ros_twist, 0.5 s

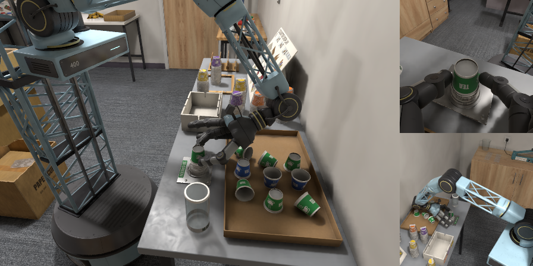R 663 -97 913, -70 -54 -46, -60 80 0, 41, tips 0 -34 176, 30 116 164, 0 30 178, -30 116 164. Base. Camera 896 -613 1387, -34 74 -58, 91 41 -2

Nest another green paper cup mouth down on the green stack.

twist: {linear: {x: 0.008, y: 0.033, z: 0.071}, angular: {x: 0.01, y: -0.05, z: -0.09}}
gripper: {position: 0.053}
thumb: {thumb_x: 0.000, thumb_y: -0.006, thumb_z: 0.000}
index: {index_x: 0.000, index_y: 0.016, index_z: -0.013}
middle: {middle_x: 0.000, middle_y: 0.011, middle_z: 0.000}
ring: {ring_x: 0.000, ring_y: 0.015, ring_z: -0.013}
cmd_vel: {linear: {x: 0.000, y: 0.000}, angular: {z: 0.000}}
